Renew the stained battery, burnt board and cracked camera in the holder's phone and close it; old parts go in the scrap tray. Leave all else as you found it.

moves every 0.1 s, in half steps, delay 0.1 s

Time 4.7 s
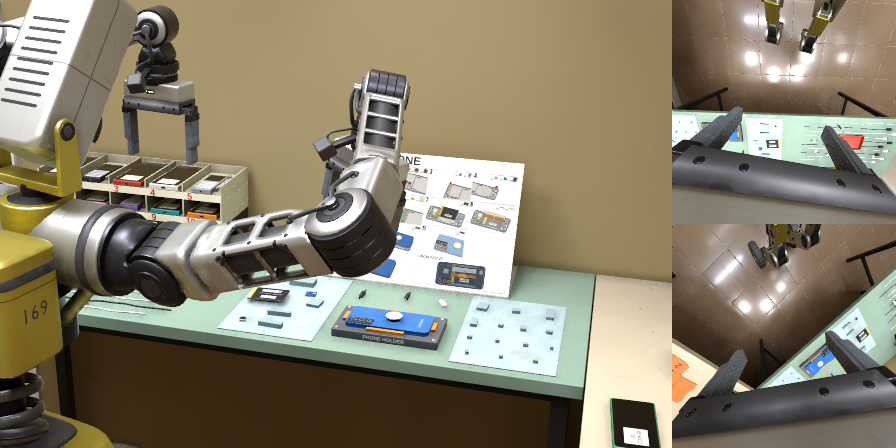C519 R509624593480596519431473567110e507599517 L429610645500600500411500545110e359568656

R489528504507506517500e516556497
R484528513505504517500e517554505
R479528520505500515500e519552515
R474524525504496513500e522554523
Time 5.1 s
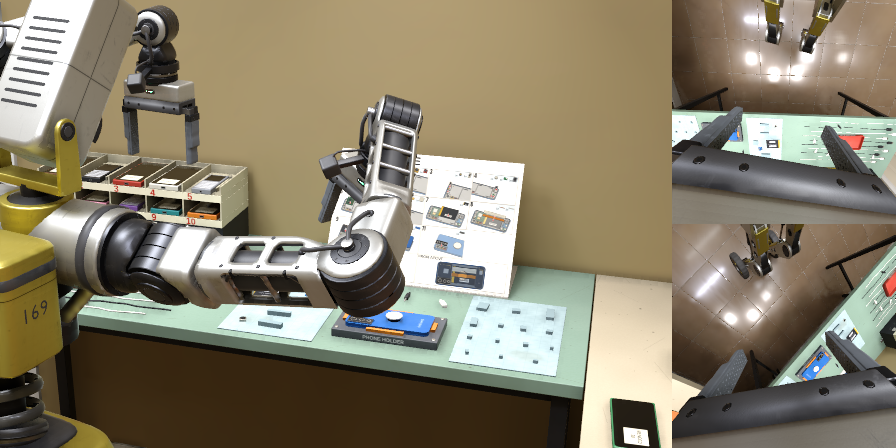C519 R506630595469592524437461567110e511611518 L429610645500600500411500545110e359568656

R468520528502494514500e524548532
R463518533502490512500e521540541
R457514536501488508500e520534547 Le500500500
R456508538501488504500e521526551
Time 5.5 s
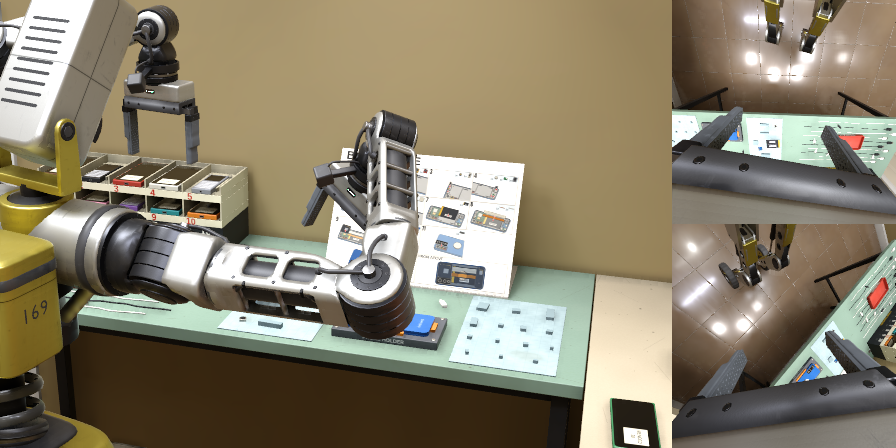C519 R498634603459588523436454562110e516620527 L429610645500600500411500545110e359568656

R454502538498486500500e518512556 Le500498500
R453502534496484499500e516502558 Le500502500
R453498532497484494500e514496558
R452496529497486492500e510488557 Le500496500
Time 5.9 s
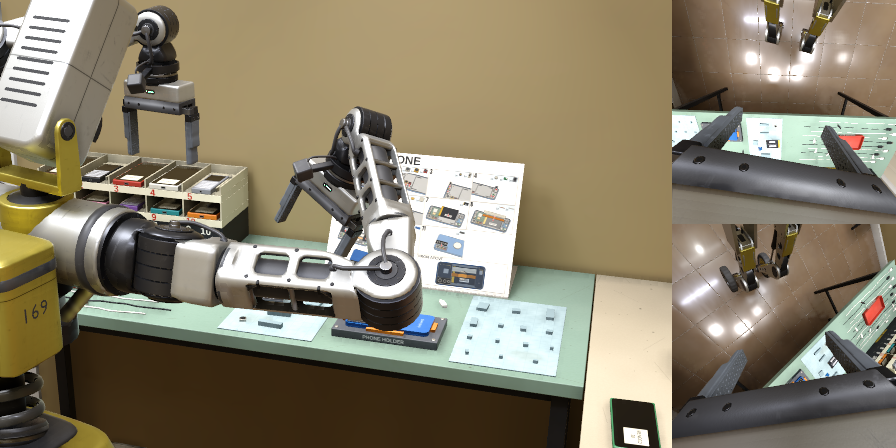C519 R487634611459590516429457556110e520622540 L429610645500600500411500545110e359567656

R455496524496486489500e507478554 Le500498498
R459496521496488487500e503474552
R463494519495490485500e501468551
R468494514495490483500e498462545
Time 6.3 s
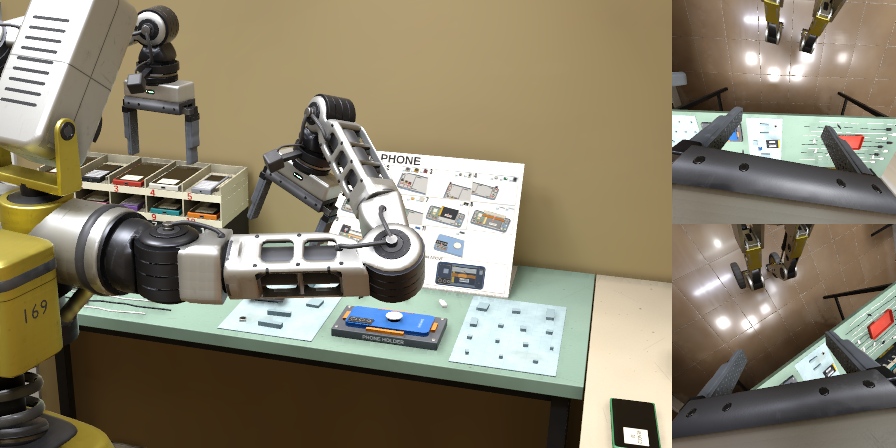C519 R477633616469595508419469549110e521616552 L429610645500600500411500545110e359567656

R473494511495490483500e495458539
R477496508495494481500e494460534
R481496505495496481500e491460530
R485496505497496482500e490462524
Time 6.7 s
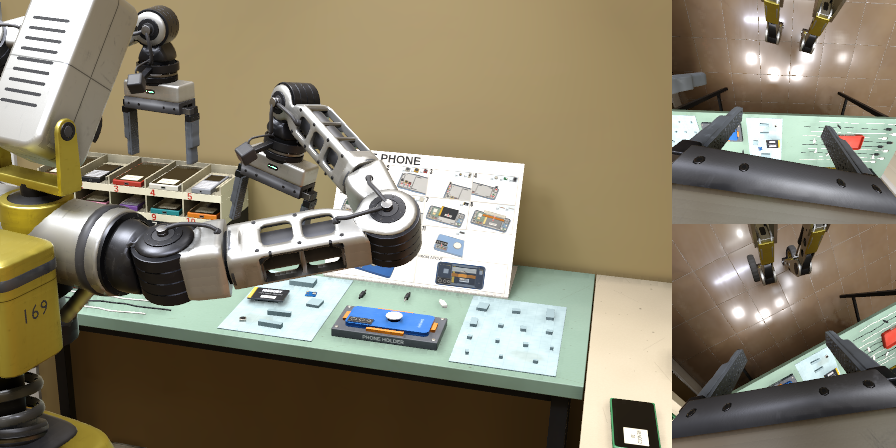C519 R473632617481598503413482547110e520607560 L429610645500600500411500545110e359568656

R489496504497496482500e489462520
R492496501497498484500e489464516
R494496501498500486500e490470512
R496496501498500488500
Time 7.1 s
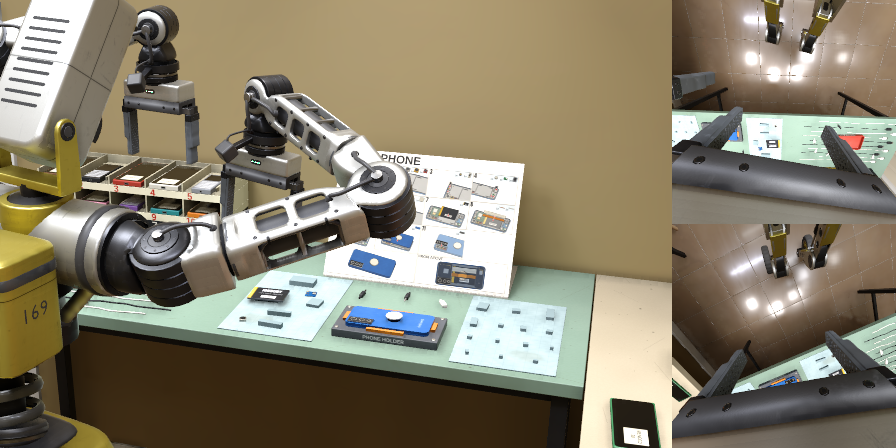C519 R471631618494600501411494546110e517599564 L429610645500600500411500545110e359567656

R498498500498500490500e491478508
R500500500499500492500
R498498500
R500498500502500498500
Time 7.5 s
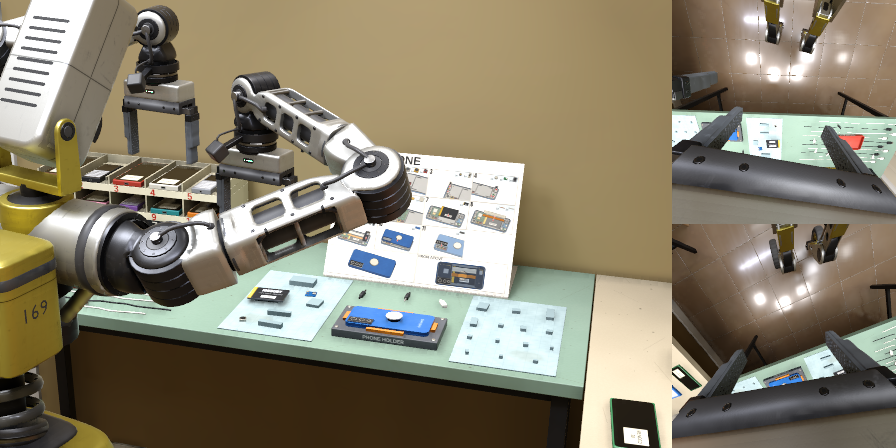C519 R470631618500600500411500545110e516596565 L429610645500600500411500545110e359567656

hold
R500500500500500500500
hold
hold
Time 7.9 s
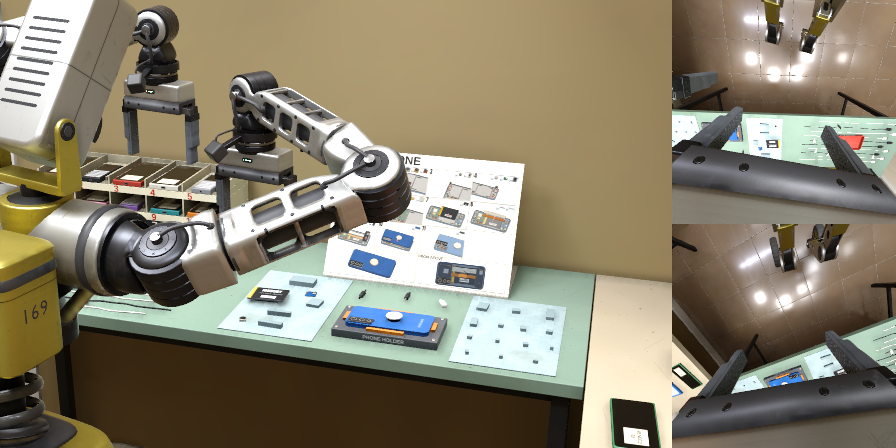C519 R470631618500600500411500545110e516595565 L429610645500600500411500545110e359567656

B501500498
B503500493
B506500485
B509500477
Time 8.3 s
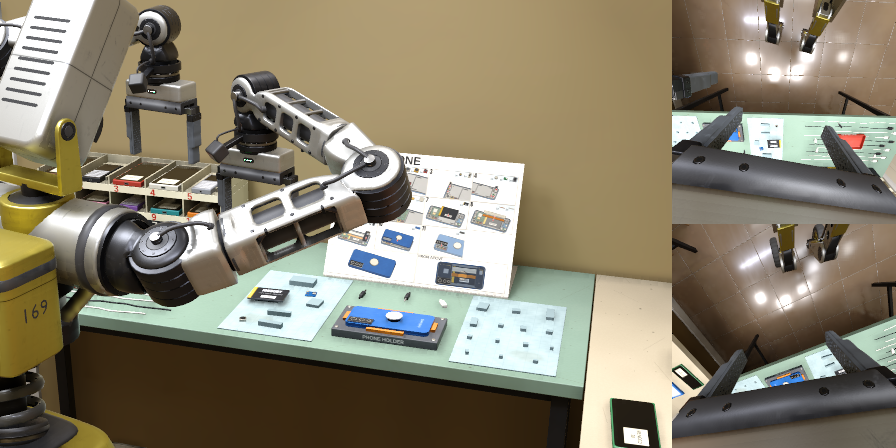C519 R472631617500600500412500548110e516595564 L431610645500600500412500547110e361567658

L502500500 B513500469
L502500500 B517499461
R502500500 B519499454
B522499447
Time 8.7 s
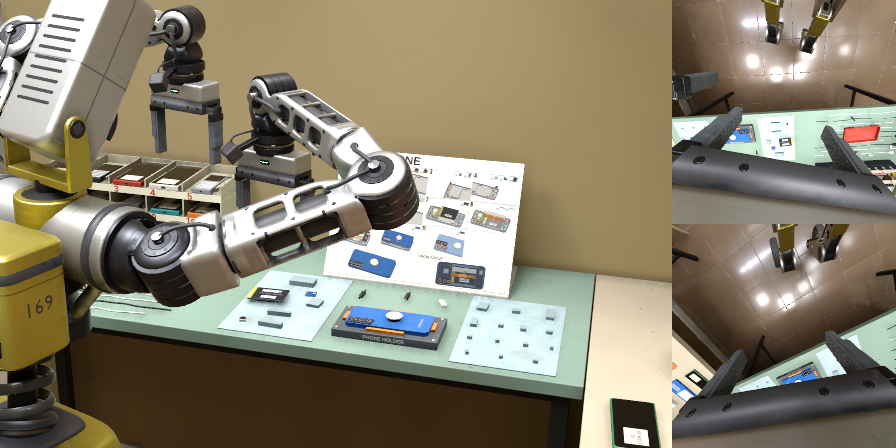C519 R481631614500600500418500557110e518596555 L444610646500600500418500557110e376567666

R500500498 B524499441
B526498436
L502500500 B528498431
B530498427
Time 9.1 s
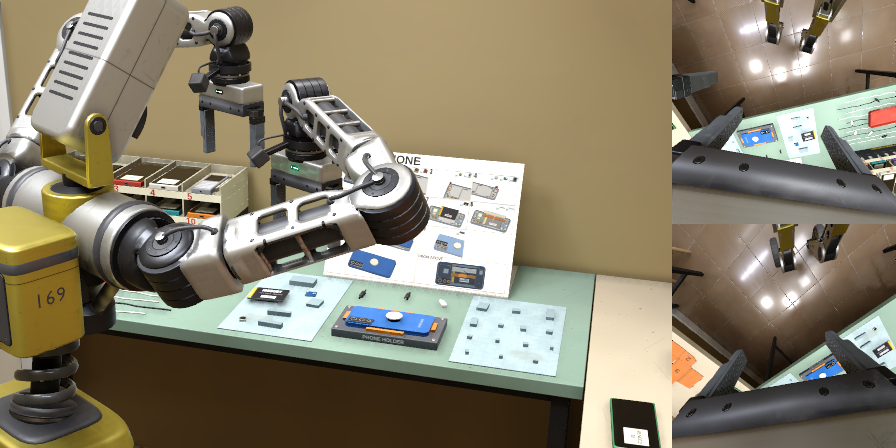C519 R494631605500600500431500572110e520596540 L465610644500600500431500572110e402567677

B532498424
B533498422
B533498421
R500500498 B533497420
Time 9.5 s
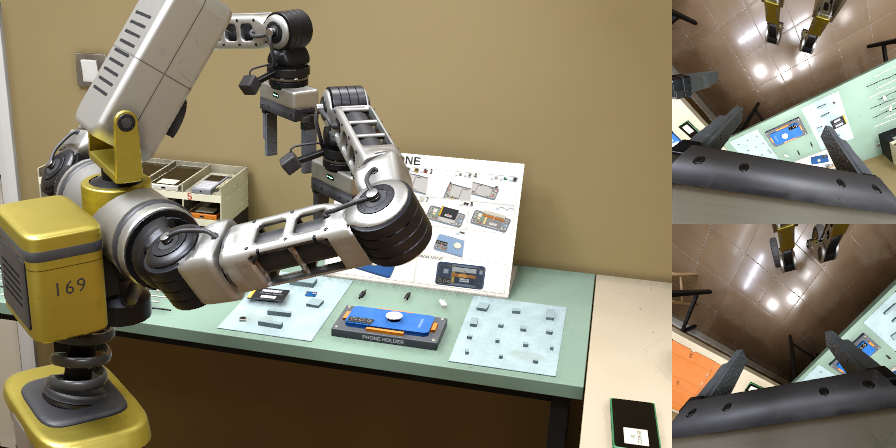C519 R508631591500600500450500587110e517596522 L489610636500600500450500587110e436567684

R500500498 B532497420
B532498421
B532498423
B531498426
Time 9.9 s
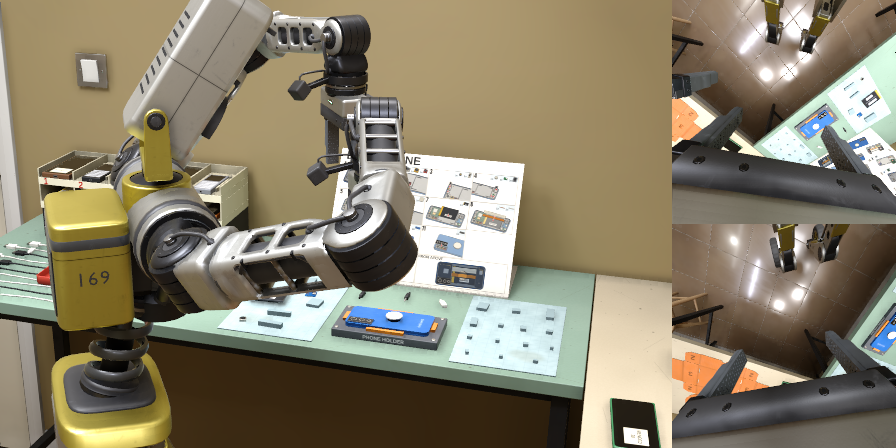C519 R518631574500600500473500596110e510596505 L511610622500600500473500596110e471567681

B529498430
B527498435
B524498440
B522499445
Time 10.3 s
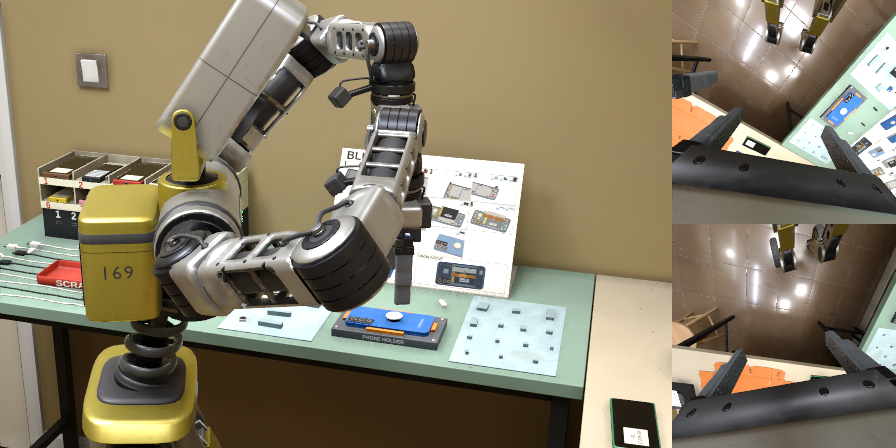C519 R524631558500600500494500600110e501596492 L526610607500600500493500600110e499567673

B520499452
B517499459
B514500466
B511500474
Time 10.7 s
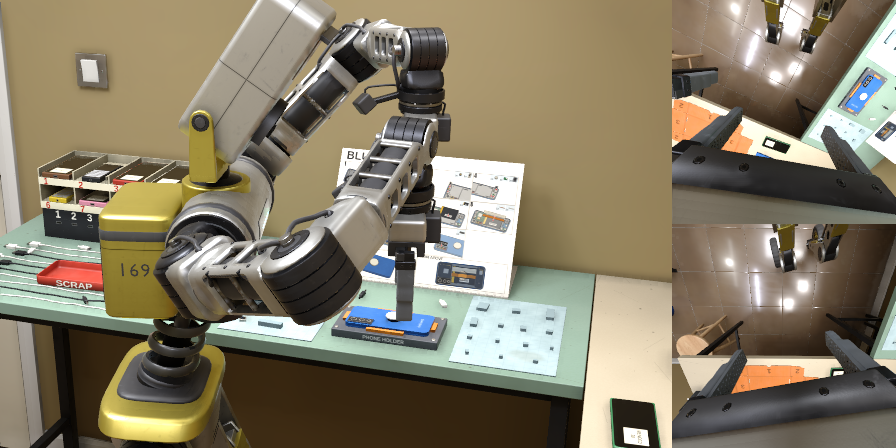C519 R525631547500600500507500600110e494596485 L534610595500600500507500600110e516567664

R500500502 L498500502 B507500482
L500500502 B504500490
R500500502 B502500498
B501500506
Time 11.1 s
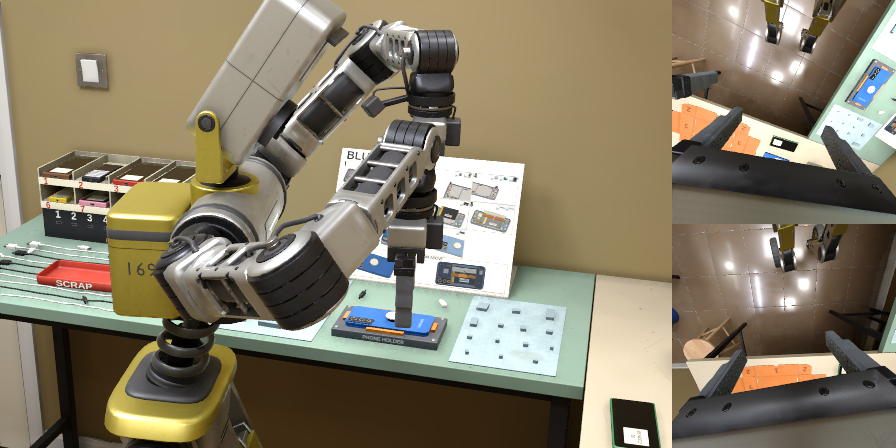C519 R525631544500600500510500599110e493596483 L536610592500600500510500599110e520567662

B503500514
B505500521
B507500528
L500500502 B509500534
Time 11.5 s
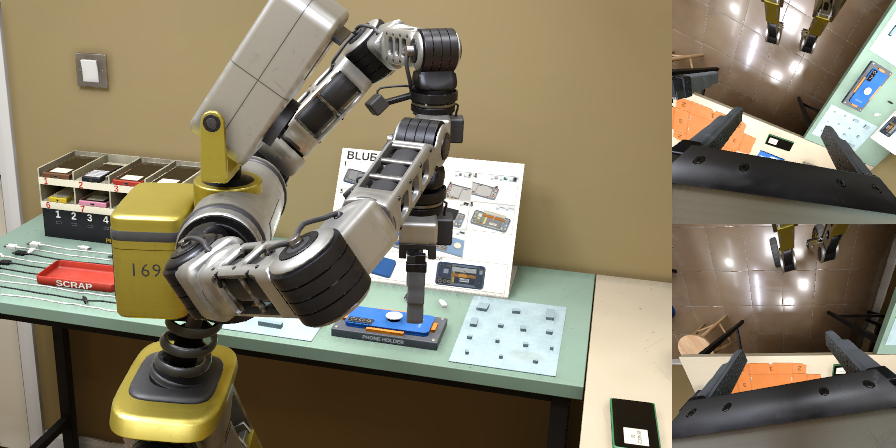C519 R532631550500600500503500600110e502596486 L539610599500600500503500600110e518567666

B511501540
R500500502 B513501547
B514501553
B515500558
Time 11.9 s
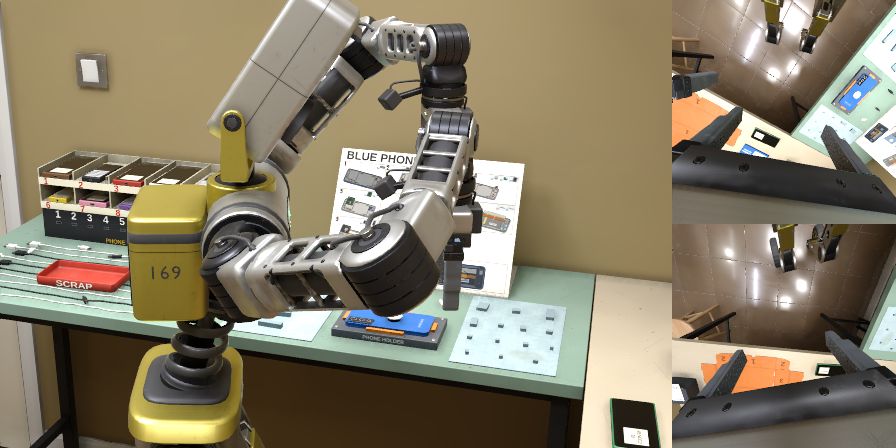C519 R543631561500600500490500599110e523596494 L543610610500600500490500599110e514567675

B516501563
B518501567
B519501571
R502500502 L500502502 B519501575
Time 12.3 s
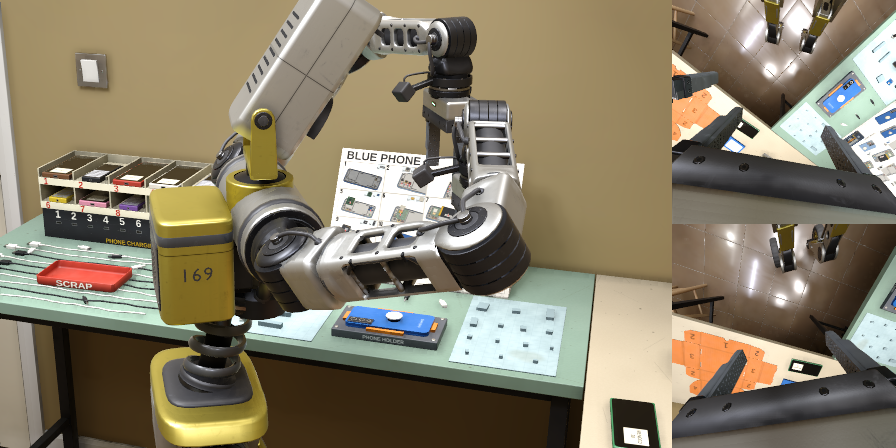C519 R558631584500600500467500594110e551595511 L547610632500600500467500594110e505567686

B520502578
B520502579
B521502580
B521501581
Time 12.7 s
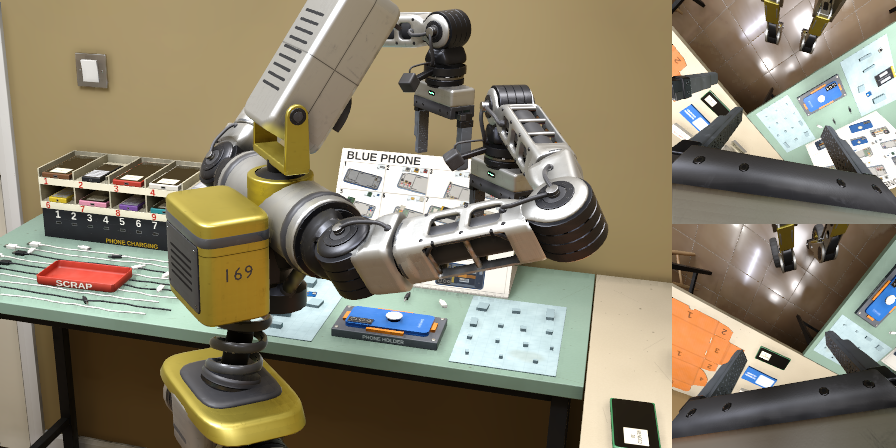C519 R567631608500600500447500585110e579595539 L546610652500600500447500585110e491568697

B521501582
B521502581
B521502580
B520501578
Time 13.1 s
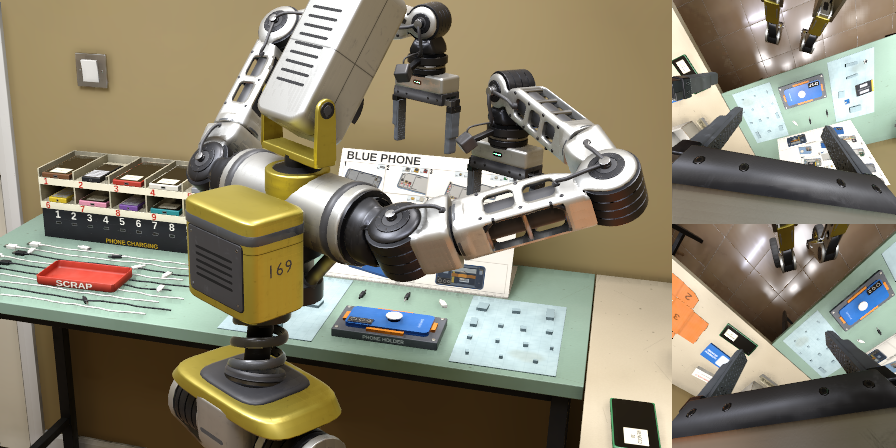C519 R571631637500600500428500569110e600595574 L539610675500600500427500569110e475568705

B519501576
B519501573
B518501569
B517501565
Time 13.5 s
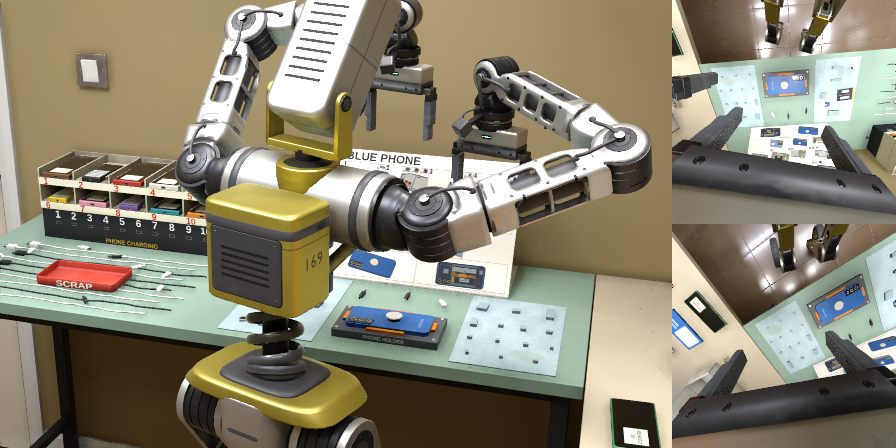C519 R568631664500600500414500551110e610595608 L529610693500600500414500551110e459568707

B516501560
B514501555
R500500498 B513501549
B511501543
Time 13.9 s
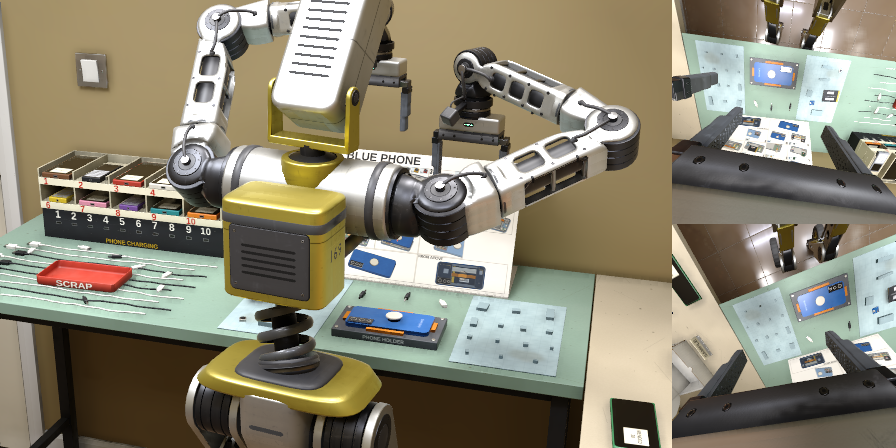C519 R562631683500600500406500535110e613595636 L518610705500600500406500535110e447568707

B510500537
B508500531
B506500524
B504500516
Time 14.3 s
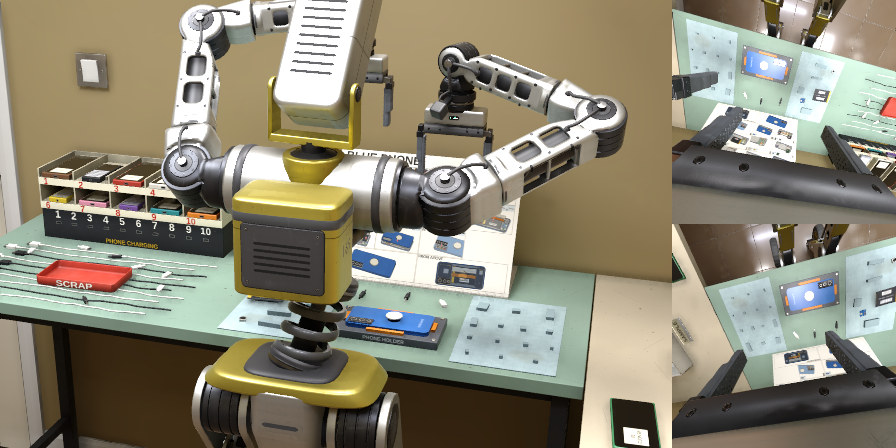C519 R556631694500600500403500525110e612595651 L510610711500600500403500525110e440568706

R502500498 L502498498 B502500509
hold
L502500500
hold
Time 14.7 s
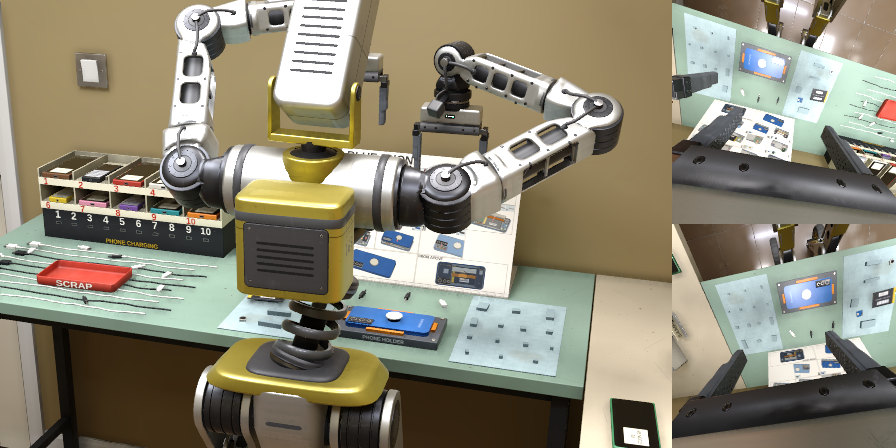C519 R556631694500600500403500524110e612596654 L510610711500600500403500524110e439567706

hold
R494518499492510501460 L501524494500500500460
R486536498485522505460 L504550485500500500460
R478556500477534510460 L507572481500502500460
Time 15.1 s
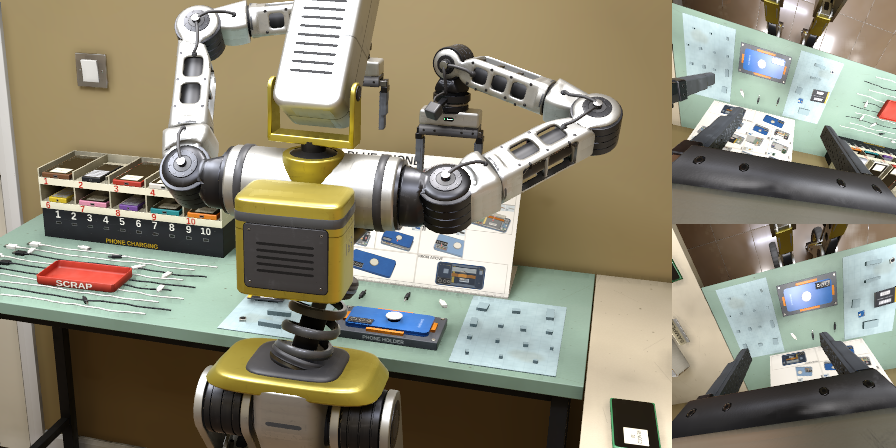C519 R555635694498600494405500532069e612597655 L510616710500600500403500524077e439569707

R473572499472544513460 L508588478500502500481e505516515
R471580497471550517460 L508598474e511516514
R469584497471554519463 L507598472500502500500e515520518
R469586497472554523500 L507598472e521522519
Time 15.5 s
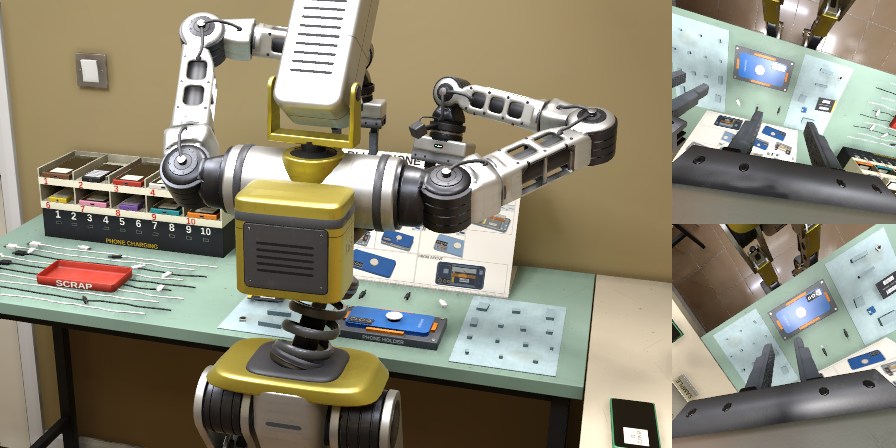C519 R547655694477594475427500568000e613605659 L512639704500600500403500526058e441573711

R467586498474554527500 L508598474e527522518
R467584498479554530500 L508596474500502500500e533524517
R469584495483552531500 L507596472e537528516
R469584495485552533500 L507598472500502500500e543530513
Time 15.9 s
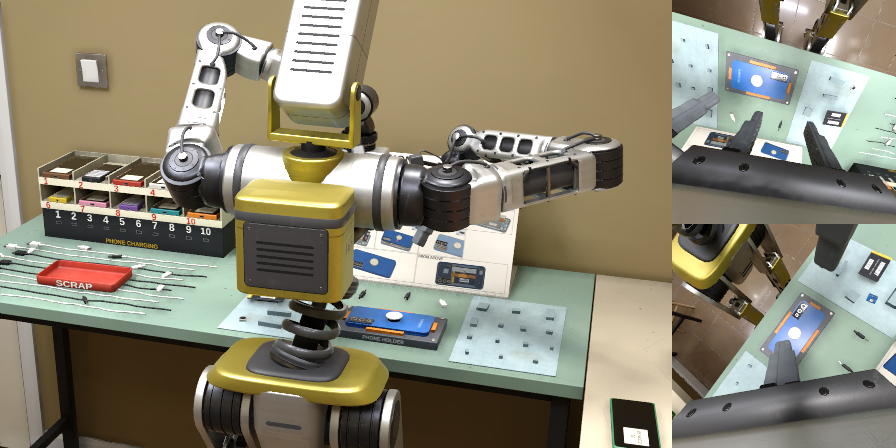C519 R540674693445580476461500592000e617617654 L514661698500600500404500527058e448578714

R469584497488554535500 L508598474e549532512
R469584497492552536500 L508598476500502498500e551536512
R471580499498550535500 L506598477e552540509
R480568499501542528500 L505594481500502500500e554542505
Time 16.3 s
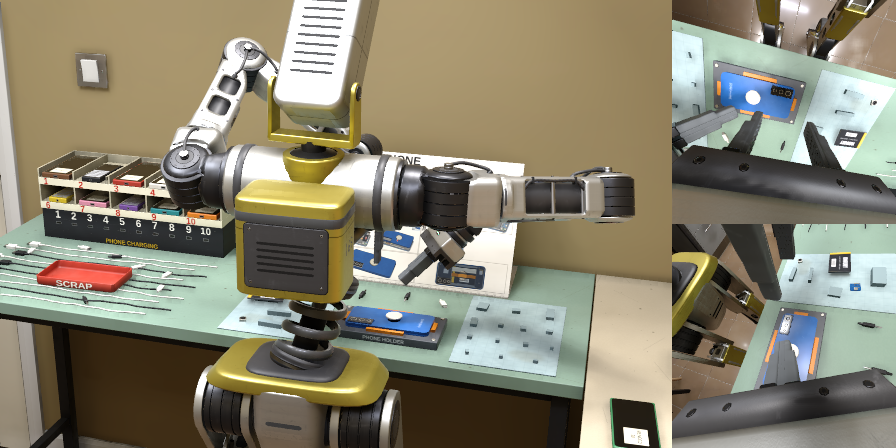C519 R534690693423563496495500600000e620629644 L515681693500600500404500528058e460587717

R487554498502532522500 L504588487e549542504
R492544499502520514500 L503570493
R496536501 L502548498
R500528500 L500524500
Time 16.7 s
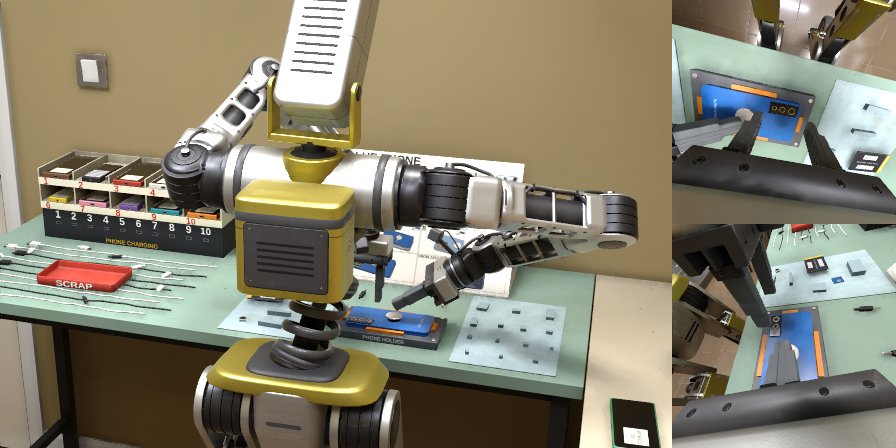C519 R532701693417554509511500599000e619636640 L516697691500600500404500528058e468595717

R504522499500500500500
R502516500
R504522499
R506524499
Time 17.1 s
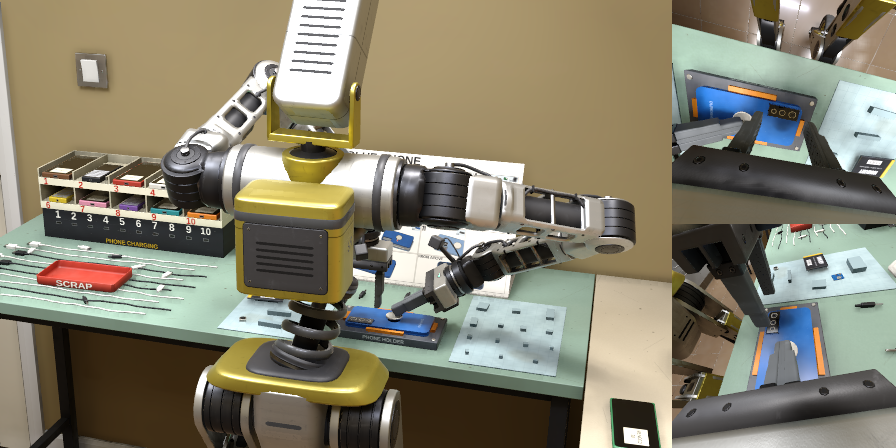C519 R532702693416553510511499599000e619637640 L516698691500600500404500528058e469595717

R506526497
hold
hold
hold
hold
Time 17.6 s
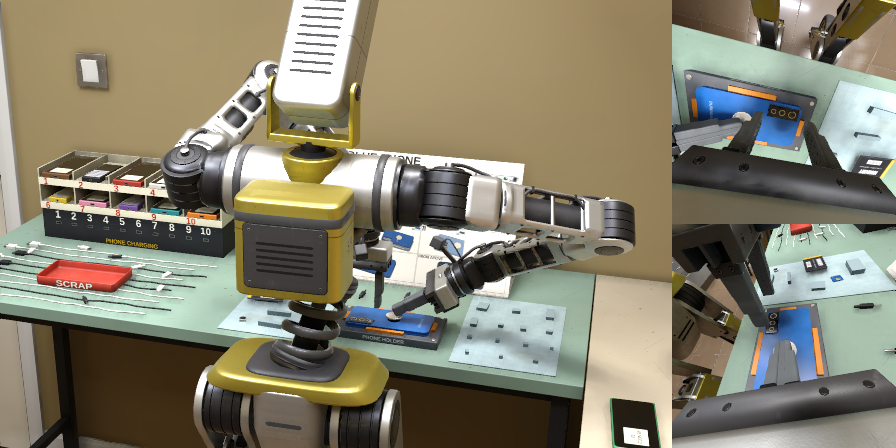C519 R532702693415552510511499599000e619638640 L516698691500600500404500528058e469595717

L503500504
hold
hold
hold
L500514500
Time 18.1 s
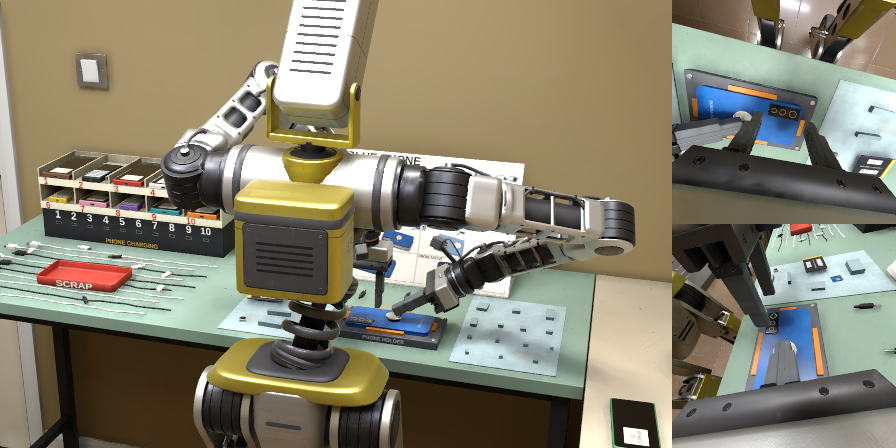C519 R532702693415552510511499599000e619638640 L516698691500600500404500528058e469595718

L500528500500498500500
L502536500
L500534502e507530507
L500526502e500534510
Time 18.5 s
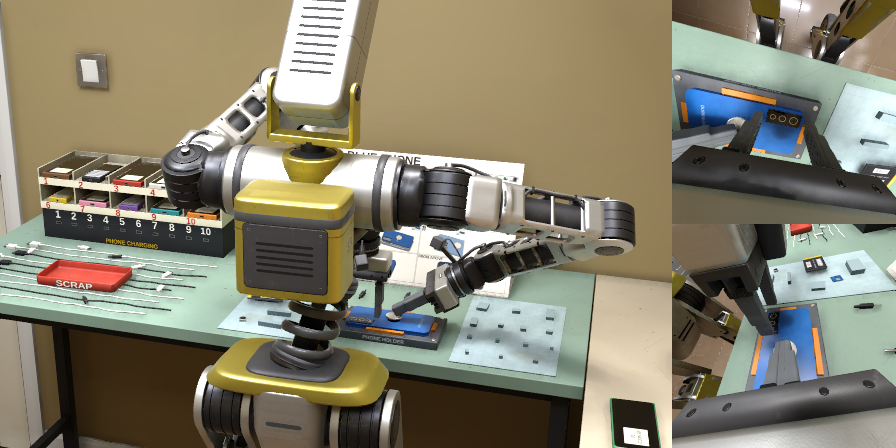C519 R532702693415552510511499599000e619637640 L516705691500600500404500527058e471601718

L500516502e495524509
L502508502
L502504502
hold
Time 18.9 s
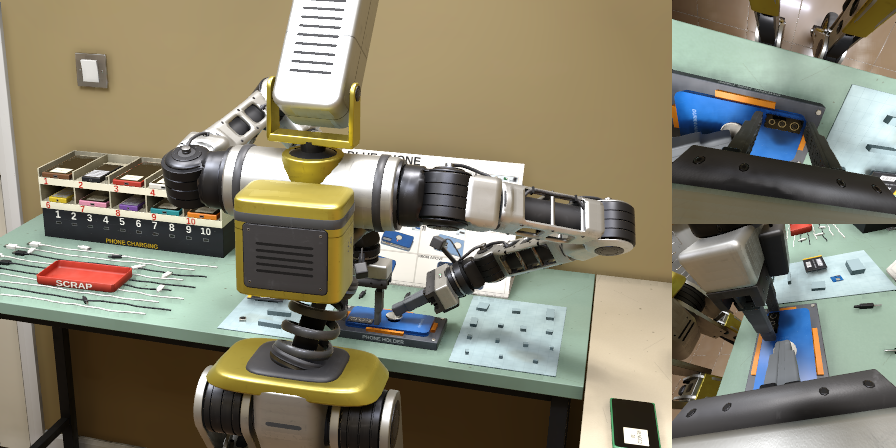C519 R532702693415552510511499599000e619638640 L516707691500600500404500527058e471604719

L500502502498500500480
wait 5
L500500500
hold
L500498502
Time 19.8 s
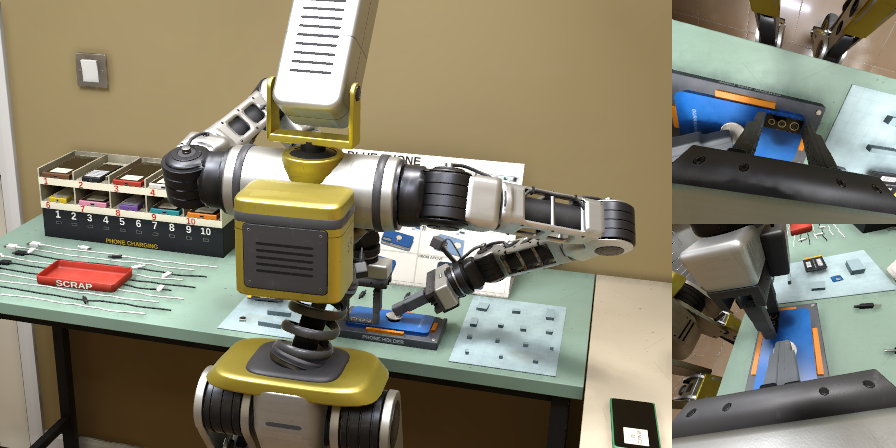C519 R532702693415552510511499599000e619638640 L516707691500600500404500527051e470604720

hold
L500498502
hold
L500496502
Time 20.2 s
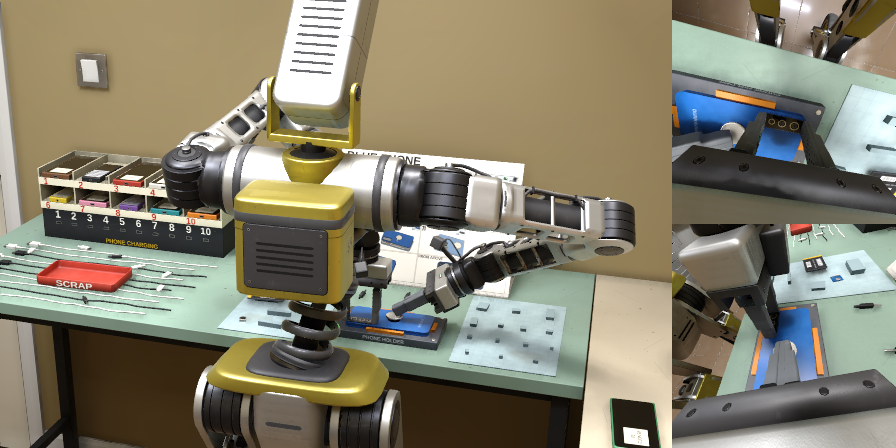C519 R532702693415552510511499599000e619638640 L516706691500600500404500527049e470604720

L502496500
L502490502
L500480502
L500476502
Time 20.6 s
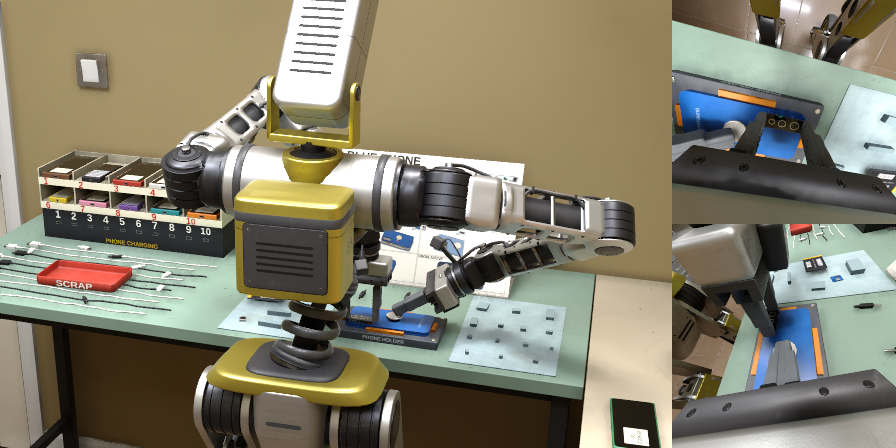C519 R532702693415552510511499599000e619638640 L516704691500600500404500527049e469602720

L500486500
L502496502
hold
hold
